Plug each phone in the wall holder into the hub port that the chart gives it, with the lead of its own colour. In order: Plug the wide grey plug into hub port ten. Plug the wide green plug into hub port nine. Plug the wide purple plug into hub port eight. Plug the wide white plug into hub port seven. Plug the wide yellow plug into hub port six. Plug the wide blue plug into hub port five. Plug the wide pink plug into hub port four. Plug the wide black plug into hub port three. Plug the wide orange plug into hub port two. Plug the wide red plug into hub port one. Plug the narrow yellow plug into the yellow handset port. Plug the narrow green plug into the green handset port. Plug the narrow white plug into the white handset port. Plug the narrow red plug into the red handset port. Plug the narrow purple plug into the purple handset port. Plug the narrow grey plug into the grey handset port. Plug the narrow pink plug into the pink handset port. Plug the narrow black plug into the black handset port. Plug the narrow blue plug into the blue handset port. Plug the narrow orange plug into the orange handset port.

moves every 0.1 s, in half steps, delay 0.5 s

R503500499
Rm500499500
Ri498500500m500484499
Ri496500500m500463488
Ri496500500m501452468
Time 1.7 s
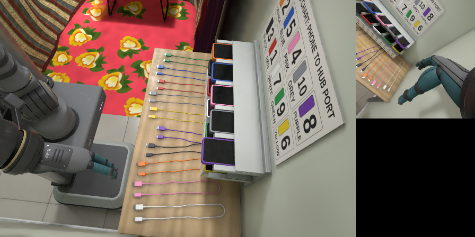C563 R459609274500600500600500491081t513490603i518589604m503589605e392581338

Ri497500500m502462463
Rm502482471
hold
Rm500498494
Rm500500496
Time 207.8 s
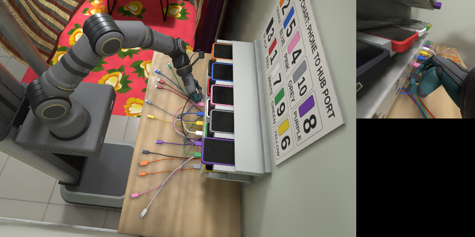C563 R529691371558581491488498401005t515526590i515551592m505537553e453608364

R511498499
R513498498i504482488
R516500497
R516500497t503518490
R518500498
hold
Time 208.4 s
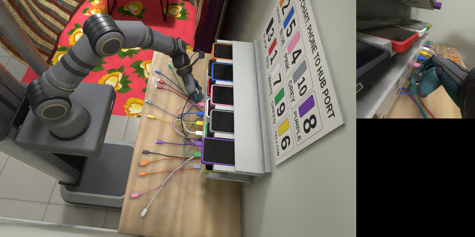C563 R529691371558581491488498401006t515526590i515551592m505537553e453608364

hold
hold
R511500499t504519490i504481487
Rt505520489i505480486
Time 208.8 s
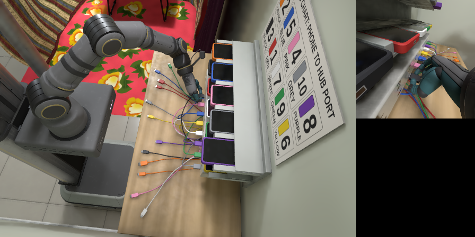C563 R530691371558581491488498401005t513526591i515551592m505537553e453609364

hold
R513502498
hold
hold
hold
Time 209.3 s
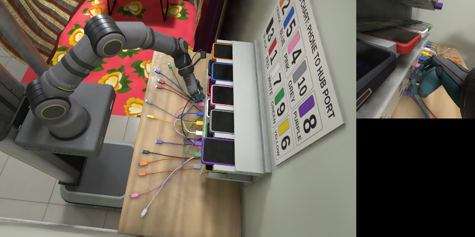C563 R530691371558581491488498401005t513526590i515551592m505537553e454609364

hold
R513500498
hold
hold
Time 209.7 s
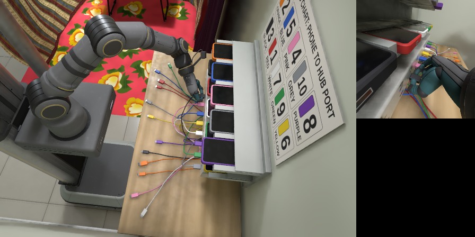C563 R530691371558581491488498401006t513526591i515551592m505537553e454610364

R509500499t502511495i502489494
R504498499t501500500i500499500
R502498501t500499500i500501500
R502496501t500498500i500502500
R500494500t500497501i500502500
R496488499t500497500i500502500
R490482499t500496500i499506499m500499504
R482476498i499505499m500499506
R465470492500494500500t501498500i500503499m500499507
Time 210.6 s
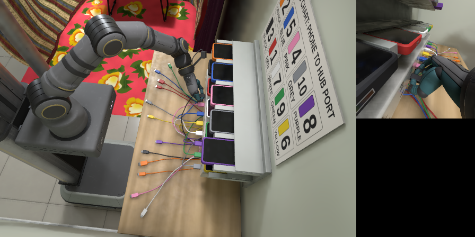C563 R531691371559581491488498401007t513525591i515553593m505537553e454609364

R448466484500486500500m500500505
R451472470496466501500m500500504
R464482458492446504500
R482494449490430503500
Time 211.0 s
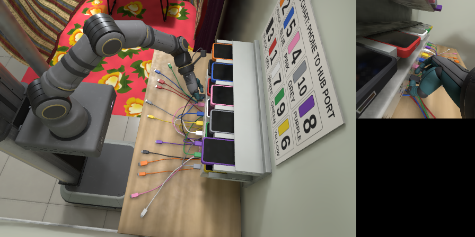C563 R530689372558581491488498401012t513522591i514557592m505537555e453608363

R489500447490424503500
R490504450490422503500
R488502456490424503500
R486502461490428503500
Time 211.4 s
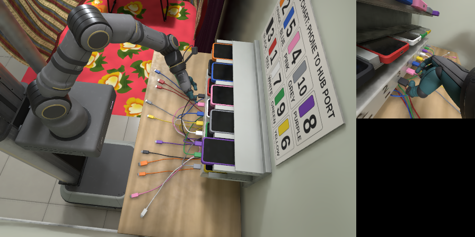C563 R523684369559580497499497400014t514521591i514558591m505536561e447600360

R486500466491432501500
R486500472493438502500
R487498476494444500500
R488496479494448500500
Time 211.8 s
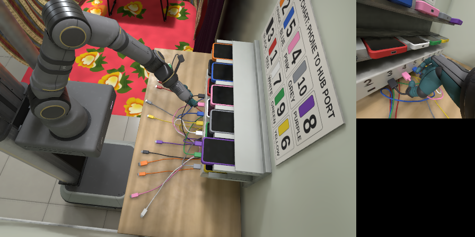C563 R521684362555582517541491409014t514520591i514558591m505536562e438591352

R489496482494450500500
R489496483496452501500
R489496483496452501500
R486496485496452501500
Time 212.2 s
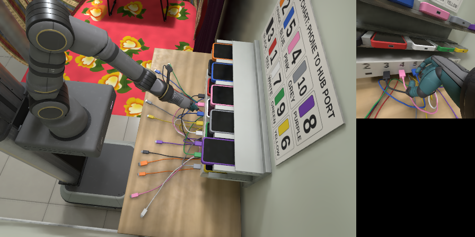C563 R518684357545583532572488432014t514520591i514558591m505536562e433587345

R486496485494452500500
R486494485494452498500
R488494485494450498500
R486494485494444500500
